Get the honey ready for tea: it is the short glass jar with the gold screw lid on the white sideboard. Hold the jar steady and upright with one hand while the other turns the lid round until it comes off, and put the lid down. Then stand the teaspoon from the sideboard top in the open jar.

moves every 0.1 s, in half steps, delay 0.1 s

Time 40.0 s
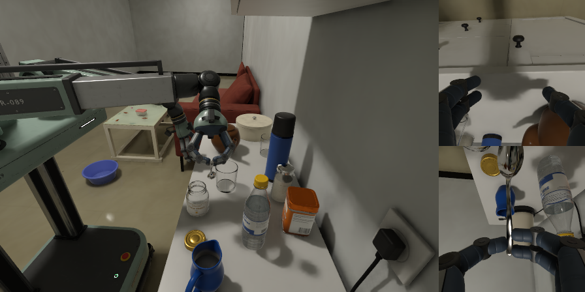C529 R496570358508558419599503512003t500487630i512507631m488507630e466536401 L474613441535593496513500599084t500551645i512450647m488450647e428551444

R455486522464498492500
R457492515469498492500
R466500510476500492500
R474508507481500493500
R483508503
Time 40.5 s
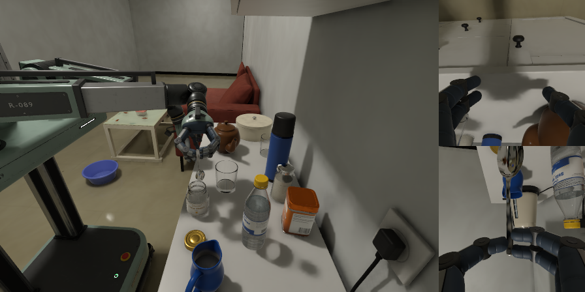C529 R488568361511539409599501513003t500487630i512507631m488507630e457543408 L474613441535593496513500599084t500551645i512450647m488450647e428551444

hold
R497502499497500499500
hold
Rt500505496i500499499
R500498500
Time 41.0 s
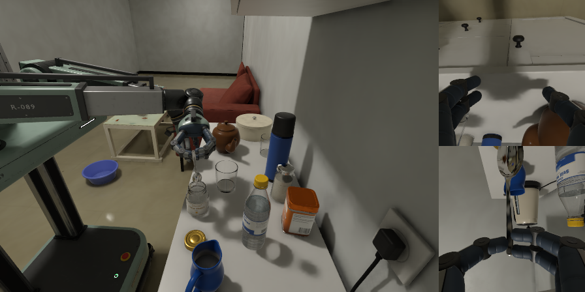C529 R486569362512534407599500513003t500487630i512507631m488507630e455546409 L474613441535593496513500599084t500551645i512450647m488450647e428551444

R500502500
R498512501
R499526503
R499538506
R498550508
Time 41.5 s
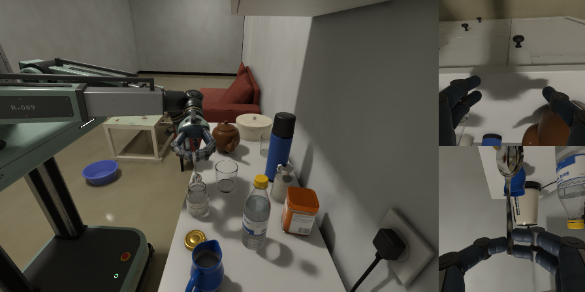C529 R486571362512534407599500513003t500487629i512508630m488507630e455549410 L474613441535593496513500599084t500551645i512450647m488450647e428551444

R498560511
R498564511
R498564511
R498558508
R498554508
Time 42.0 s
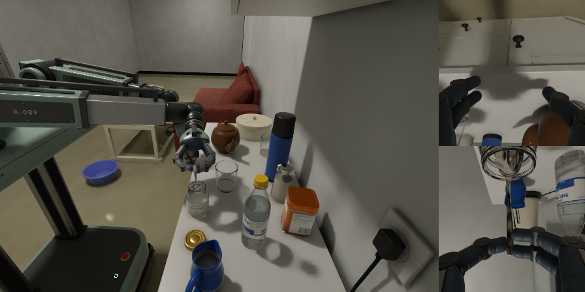C529 R485584364512533407599500513003t500487629i512508630m488507630e455560412 L474613441535593496513500599084t500551645i512450647m488450647e428551444

R500546507
R499540506
R499532506
R498526504
R499518503
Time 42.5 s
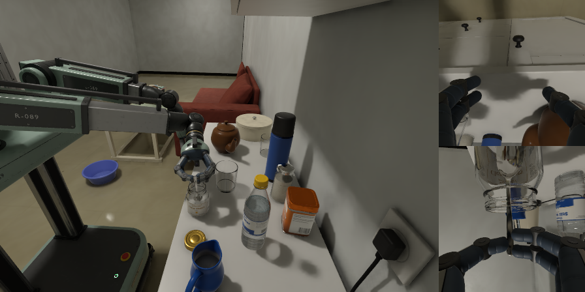C529 R485592366512533407599500513003t500487629i512508630m488507630e455566413 L474613441535593496513500599084t500551645i512450647m488450647e428551444

hold
hold
R500500500
hold
hold
Rt500502499i500499500m500498500
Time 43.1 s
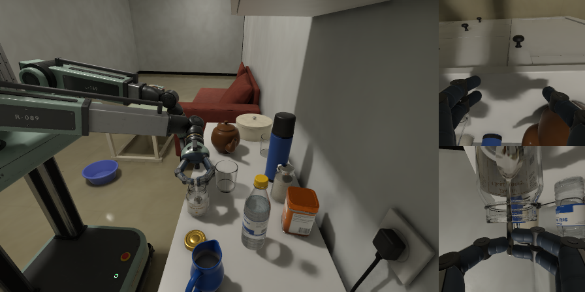C529 R485595366512534407599500513003t500487629i512508630m488507630e455568413 L474613441535593496513500599084t500551645i512450647m488450647e428551444

Rt500501500i500499500m500499500
Rt500498500i500502500m500502500
Rt500495500i500505500m500505500
Rt500489500i500513500m500514500
Rt500491500i500513500m500514500
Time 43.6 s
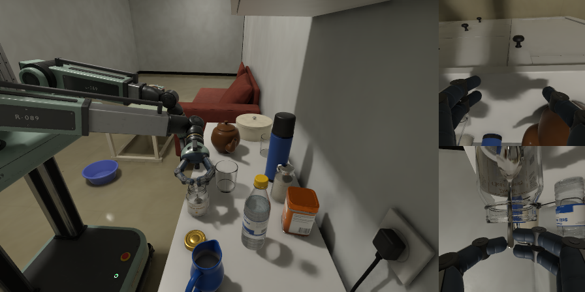C529 R485595366512534407599500513009t500484630i512510631m488510631e455568413 L474613441535593496513500599084t500551645i512450647m488450647e428551444

Rm500510500
hold
hold
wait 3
R499492503t500490500i500510500m500510500
R498478508
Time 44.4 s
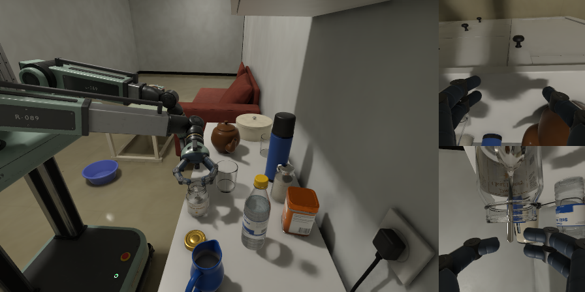C529 R485595366512534407599500513029t500476629i512522631m488522631e455568413 L474613441535593496513500599084t500551645i512450647m488450647e428551444

R497458507t500492500
R496440498
R494424483
R493414471
R493414467
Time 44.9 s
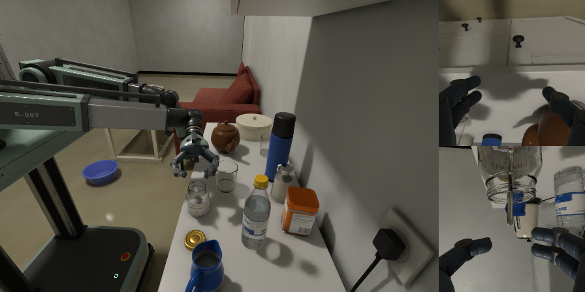C529 R484585366512534407599500513048t500467629i512532631m488532631e454558412 L474613441535593496513500599084t500551645i512450647m488450647e428551444

R494422468
R497442476
R499466487
hold
R499494498
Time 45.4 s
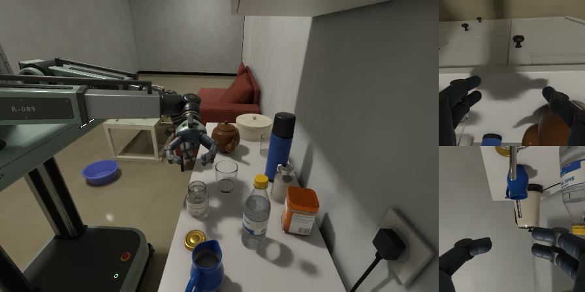C529 R484573361512534407599500513048t500467629i512532631m488532631e453549408 L474613441535593496513500599084t500551645i512450647m488450647e428551444

hold
hold
hold
hold
hold
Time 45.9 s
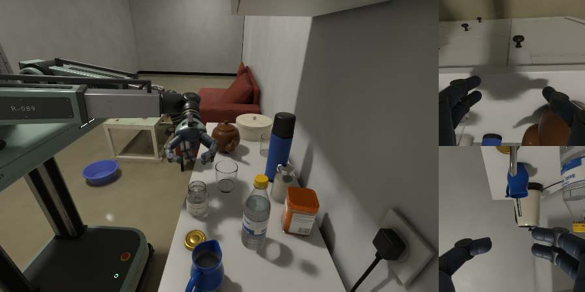C529 R484572361512534407599500513048t500467629i512532631m488532631e453549408 L474613441535593496513500599084t500551645i512450647m488450647e428551444

hold
hold
hold
hold
hold
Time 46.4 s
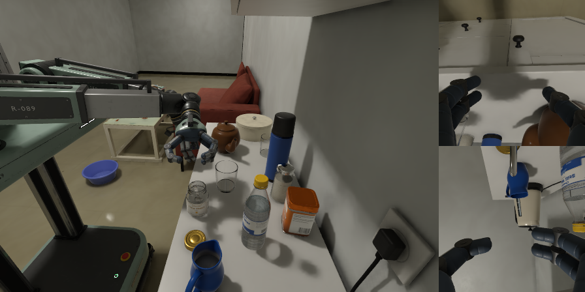C529 R484572361512534407599500513048t500467629i512532631m488532631e453549408 L474613441535593496513500599084t500551645i512450647m488450647e428551444

done
